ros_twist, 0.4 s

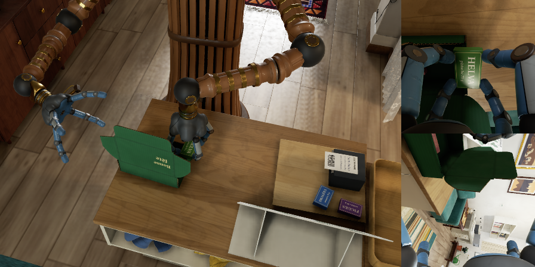R 749 -263 1025, 37 90 -24, 72 -11 69, 195, tips 0 -137 159, 138 0 162, 0 137 162, -138 0 161. L 708 92 969, -1 1 -100, -59 81 1, 66, tips 0 43 178, 43 -2 177, 2 -43 177, -42 2 177. Base. Camera 1537 283 2119, -61 -11 -78, -19 98 1

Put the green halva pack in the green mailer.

right_twist: {linear: {x: 0.000, y: 0.000, z: 0.000}, angular: {x: 0.00, y: 0.00, z: 0.00}}
right_gripper: {position: 0.195}
right_thumb: {thumb_x: 0.000, thumb_y: 0.000, thumb_z: 0.000}
right_index: {index_x: 0.000, index_y: 0.000, index_z: 0.000}
right_middle: {middle_x: 0.000, middle_y: 0.000, middle_z: 0.000}
right_ring: {ring_x: 0.000, ring_y: 0.000, ring_z: 0.000}
left_twist: {linear: {x: 0.016, y: -0.179, z: -0.036}, angular: {x: 0.00, y: 0.00, z: 0.05}}
left_gripper: {position: 0.051}
left_thumb: {thumb_x: 0.000, thumb_y: 0.000, thumb_z: 0.000}
left_index: {index_x: 0.000, index_y: 0.000, index_z: 0.000}
left_middle: {middle_x: -0.003, middle_y: 0.000, middle_z: 0.000}
left_ring: {ring_x: 0.000, ring_y: -0.003, ring_z: 0.000}
cmd_vel: {linear: {x: 0.000, y: 0.000}, angular: {z: 0.000}}
